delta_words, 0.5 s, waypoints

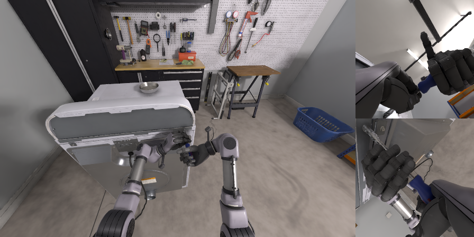R -3 468 302, -95 -19 -25, -22 97 9, 18, tips 8 8 123, 21 41 67, 5 41 71, -11 34 59, -27 36 53. L 57 485 394, 98 3 18, -3 100 0, 0, tips 14 -47 122, 21 -51 125, 5 -46 123, -11 -47 122, -30 -57 109. Base. Head 0 40. Camera 1385, 0 64 76, 100 0 0

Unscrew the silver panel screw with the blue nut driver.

R right 2 up 14 away 17 tipnear 3 cw 8 tipleft 12 open 1t500500500i500501491m500500491r499507504l499503504 L left 10 up 7 away 5 tipaway 0 open 1t507465477i498523487m500507494r501506497l500502500 B500500500
